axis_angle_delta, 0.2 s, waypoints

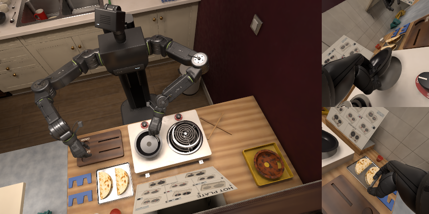R 601 -287 1062, -12 19 -97, 98 20 -9, 14, tips 13 21 104, 13 58 105, 5 37 63, -8 34 56, -18 33 50. L 557 50 985, 22 -14 -97, -80 54 -26, 0, tips 14 -31 90, 16 -42 92, 6 -38 52, -8 -36 48, -18 -34 43. Base. Camera 999 54 2030, -50 7 -87, 24 97 -6

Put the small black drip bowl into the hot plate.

right position: 0.0 0.0 0.0; rotation: -1.00 -0.01 0.08 0.1; gripper: 1.3; thumb: 0.0 0.0 0.0; index: 0.0 0.0 0.0; middle: 0.0 0.0 0.0; ring: 0.0 0.0 0.0; little: 0.1 0.0 -0.1
left position: -0.2 0.0 -0.8; rotation: -0.83 -0.52 0.22 0.1; gripper: 0.0; thumb: 0.2 -1.3 -0.7; index: 0.3 1.2 -0.9; middle: 0.0 0.0 0.0; ring: 0.0 0.1 0.1; little: 0.0 0.0 0.0
base: 0.0 0.0 0.0
